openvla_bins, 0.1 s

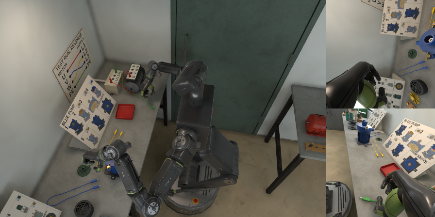R -97 -83 1726, 25 78 57, -83 48 -29, 10, tips 17 29 106, 18 65 108, 6 43 74, -10 41 66, -21 39 60. L -329 275 1122, -36 85 40, 75 51 -41, 8, tips 17 -30 106, 18 -64 108, 6 -43 75, -10 -40 66, -21 -39 60. Base. Camera 2220, -3 -61 -80

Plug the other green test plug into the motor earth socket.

133 138 135 121 127 121 27 128 128 128 128 128 128 128 128 128 128 128 128 128 128 128 128 128 128 128 128 128 21 128 128 128 128 128 128 128 128 128 128 128 128 128 128 128 128 128 128
